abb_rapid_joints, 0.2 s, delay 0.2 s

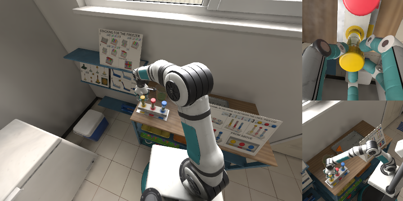R joints -38 32 93 -3 52 -84, 527 354 176, 6 0 -100, -55 83 -3, 34, tips 0 -24 148, 29 -9 146, 14 21 144, -15 22 146, -54 -18 147. Torso joints 740. Base. Camera 16 201 818, 60 10 -79, 16 -99 0
MoveAbsJ [-38.0,31.5,93.3,-2.7,52.4,-84.0], vmax, fine, tool0;
g_MoveTo 34.4;
Set_thumb [0.0,-24.4,148.3];
Set_index [29.2,-9.2,146.5];
Set_middle [13.9,20.6,144.4];
Set_ring [-14.7,21.9,145.5];
Set_little [-53.8,-17.6,146.6];
Set_torso [739.5];
Set_base [0.0,0.0,0.0];

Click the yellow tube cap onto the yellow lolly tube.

MoveAbsJ [-38.0,31.0,93.2,-2.6,53.1,-84.1], vmax, fine, tool0;
g_MoveTo 19.3;
Set_thumb [0.0,0.6,135.2];
Set_index [29.1,-9.1,146.5];
Set_middle [4.3,5.6,135.8];
Set_ring [-4.3,5.8,136.4];
Set_little [-54.1,-17.8,146.7];
Set_base [-0.1,-0.1,0.0];
